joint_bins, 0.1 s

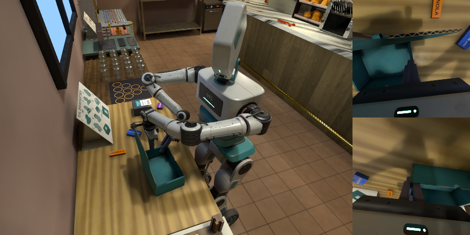R joints 86 25 -121 133 -147 87 -57, 382 -101 53, 56 -2 -83, 4 100 0, 9. L joints 92 -8 -104 70 -83 77 -106, 440 -100 93, 0 0 -100, -4 -100 0, 0. Torso joints 368. Base. Camera 681 703 1008, -34 -69 -64, -90 44 0

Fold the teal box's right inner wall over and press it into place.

128 128 128 128 128 127 128 39 128 127 128 126 128 129 127 0 128 128 128 128
